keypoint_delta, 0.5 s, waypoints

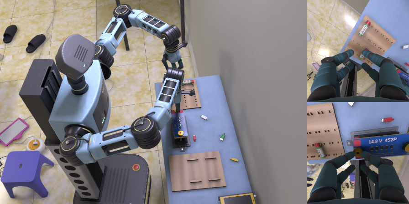R -26 1298 938, -8 100 0, -1 0 -100, 13, tips 19 -14 131, 19 15 131, -19 14 131, -19 -14 131. L -18 1260 1146, 0 100 -1, 62 -1 -79, 17, tips 19 17 131, 19 -17 131, -19 -17 130, -19 17 131. Base. Camera 1411, -7 80 60, 100 9 0

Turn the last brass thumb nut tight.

R506500492486501455542501508t500499500i500500500m500500500r500500500 L500500500497500503503500496t500500500i500499500m500500500r500499500 B500500500
